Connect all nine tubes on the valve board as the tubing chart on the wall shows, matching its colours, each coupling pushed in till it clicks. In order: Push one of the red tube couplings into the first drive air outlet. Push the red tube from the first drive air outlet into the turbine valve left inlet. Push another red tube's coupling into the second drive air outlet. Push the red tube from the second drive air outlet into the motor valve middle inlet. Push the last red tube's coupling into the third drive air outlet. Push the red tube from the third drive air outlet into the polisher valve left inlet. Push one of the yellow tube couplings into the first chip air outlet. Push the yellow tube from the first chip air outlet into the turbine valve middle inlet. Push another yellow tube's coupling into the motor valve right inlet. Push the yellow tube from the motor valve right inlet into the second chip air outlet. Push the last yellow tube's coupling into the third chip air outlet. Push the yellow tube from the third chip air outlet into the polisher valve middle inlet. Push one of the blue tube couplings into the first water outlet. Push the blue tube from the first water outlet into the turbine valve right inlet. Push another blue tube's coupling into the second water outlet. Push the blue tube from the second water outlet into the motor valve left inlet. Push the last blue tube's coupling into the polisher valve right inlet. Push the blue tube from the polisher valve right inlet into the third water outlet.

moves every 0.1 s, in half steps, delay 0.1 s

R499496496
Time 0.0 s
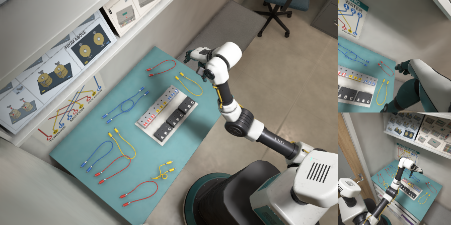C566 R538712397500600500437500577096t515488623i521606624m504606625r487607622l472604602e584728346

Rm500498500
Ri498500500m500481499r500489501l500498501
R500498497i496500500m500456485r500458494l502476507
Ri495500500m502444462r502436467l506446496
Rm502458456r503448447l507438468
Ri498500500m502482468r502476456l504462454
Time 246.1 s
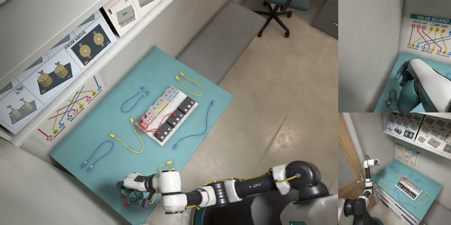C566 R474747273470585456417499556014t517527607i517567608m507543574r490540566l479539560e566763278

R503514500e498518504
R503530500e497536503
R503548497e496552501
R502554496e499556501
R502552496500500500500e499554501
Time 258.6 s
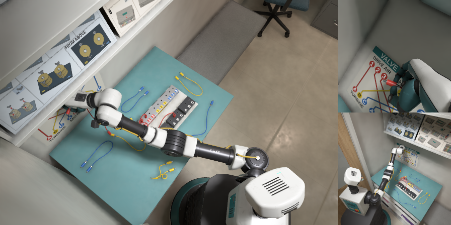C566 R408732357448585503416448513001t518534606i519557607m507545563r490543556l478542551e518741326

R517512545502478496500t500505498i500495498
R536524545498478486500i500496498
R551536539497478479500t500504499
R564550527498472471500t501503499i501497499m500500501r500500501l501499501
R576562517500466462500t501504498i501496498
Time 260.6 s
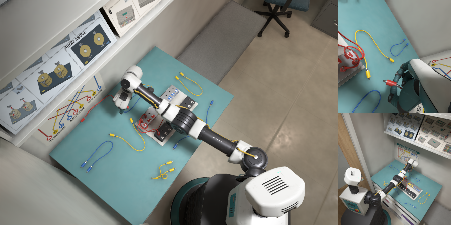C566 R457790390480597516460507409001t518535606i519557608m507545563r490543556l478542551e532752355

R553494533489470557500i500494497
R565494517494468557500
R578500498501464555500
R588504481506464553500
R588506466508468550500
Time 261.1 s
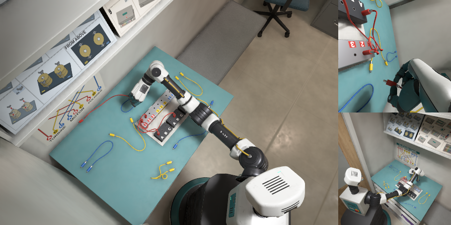C566 R468789397436577499487488402001t518535606i518557608m507545563r490543556l478542551e557772373

R578506454507472543500
R563504449503478532500
R542502456501486522500
R521500474
R507498490498498504500t500505498i501495497
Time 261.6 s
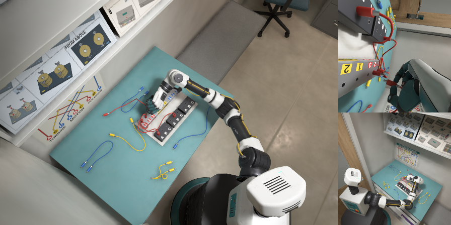C566 R484790387416553487512493401001t519535606i518557608m507545563r490543556l478542551e590775383

Ri501496498
Rt500502499i501498498
R501498498m500500502r500499501l501499501
R504510500508500506500r500499502l501499502
R505528502518498513500i500497499m500500503
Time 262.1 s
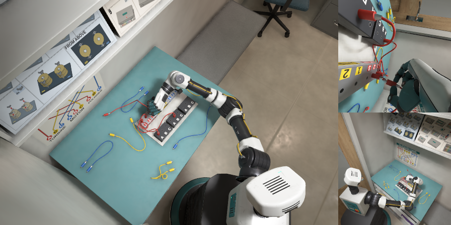C566 R485790386415551486513493401002t518534606i519557608m507545563r490543556l478542551e591774384

R505536502518500513500
R502536501510500507500
R501526498
R502518496
R502510496r500499501l500499501
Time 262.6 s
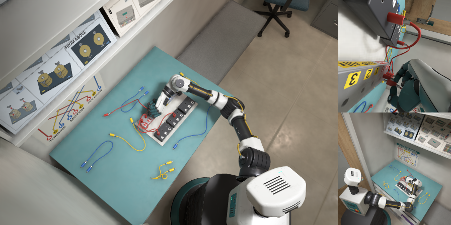C566 R485798387412547490513503401002t518534606i518558608m507545566r490542558l479541553e594776383

R503506497
R505504498
R507504499t500503499
hold
hold
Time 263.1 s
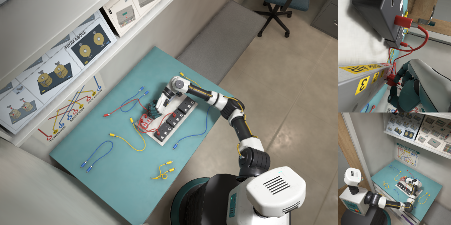C566 R486801387412547490513503401002t518534606i518557608m507545566r490541559l478540554e595777383

hold
R503498499t501504499i501496498m500499501
Rt501509496i502491495
R503500499t502515492i503486491
R503502499t503521487i504481486m500501498r500501499l500501499
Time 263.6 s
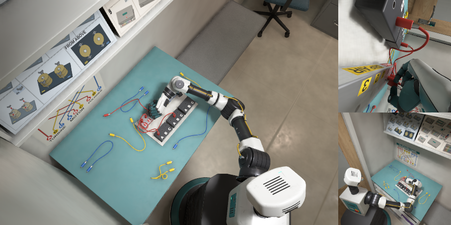C566 R486801388412547490513503401001t518535606i519557608m507544567r490541559l478540554e595777383

R502506501t503523485i505479484r500501498
R502510501t504525482i506477482m500500497l501501498
R503516503m500500498r500501498l500501498
R503520503t504524483
R502522505t505523485m500501499
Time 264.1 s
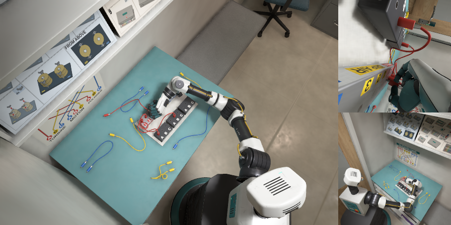C566 R486802388412546490513503401000t517536605i518557608m507544564r490542557l478541552e594777383

R504522506
R506522507
R506522507
R502520505
R497520503
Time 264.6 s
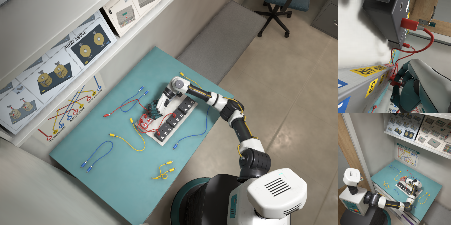C566 R486803388412546490513503401000t513537605i518558608m507545563r490543556l478542551e594778382

hold
R500518504
R505516504
hold
hold
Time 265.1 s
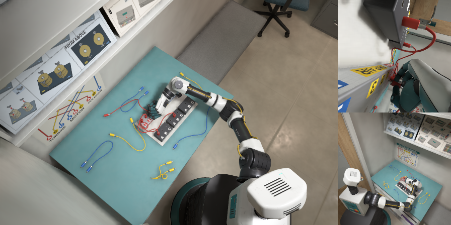C566 R486803388412546490513503401000t513537605i518558608m507545563r490543556l478542551e593779382

hold
R503510503t507519488i505479485m500500499r500500499
R502504501t506515492i504483489
R502502501t506511494i503486492
R502500501t505509495i502488493
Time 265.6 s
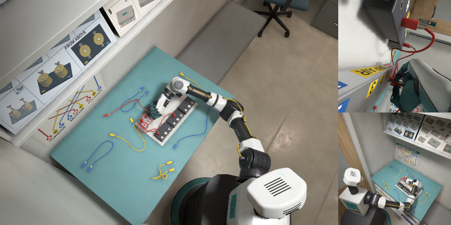C566 R486803388412547490513503401000t514537605i518558608m507545562r490543556l478542551e594779382

Rt504508496i502489494
Rt504507497i502491495
Rt503507497
Rt503506498i502492496
hold
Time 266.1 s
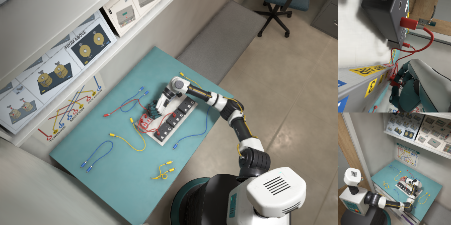C566 R486803388412547490513503401001t515536605i519557608m507545562r490543556l478542551e594778382

R500500500t502506498i501493497
R502498501
R502494501
R503492499t502506497
R501490498
